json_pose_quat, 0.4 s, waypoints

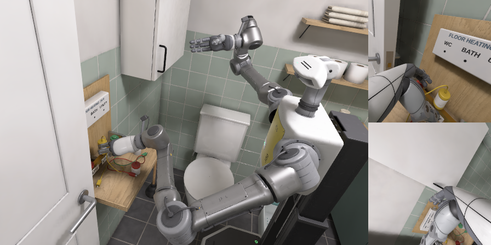R 492 -175 564, 55 84 -5, 78 -53 -34, 104, tips 9 -10 133, 25 112 135, 7 113 135, -11 113 131. L 764 120 140, 66 -43 -61, -55 -84 -1, 70, tips 12 -8 134, 26 -94 135, 7 -94 135, -11 -43 71. Base. Camera 340 829 790, 15 -84 -53, -96 -25 13
{"right": {"position": [0.492, -0.175, 0.564], "rotation": [0.429, -0.687, -0.229, -0.540], "gripper": 0.104, "thumb": [0.009, -0.010, 0.133], "index": [0.025, 0.112, 0.135], "middle": [0.007, 0.113, 0.135], "ring": [-0.011, 0.113, 0.131]}, "left": {"position": [0.764, 0.120, 0.140], "rotation": [0.124, 0.859, -0.259, 0.423], "gripper": 0.070, "thumb": [0.012, -0.008, 0.134], "index": [0.026, -0.094, 0.135], "middle": [0.007, -0.094, 0.135], "ring": [-0.011, -0.043, 0.071]}, "base": [0.000, 0.000, 0.000]}

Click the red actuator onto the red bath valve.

{"right": {"position": [0.492, -0.174, 0.564]}, "left": {"position": [0.631, 0.131, 0.078], "rotation": [0.188, 0.814, -0.383, 0.394], "thumb": [0.012, -0.007, 0.133], "index": [0.025, -0.094, 0.135], "ring": [-0.011, -0.044, 0.070]}}
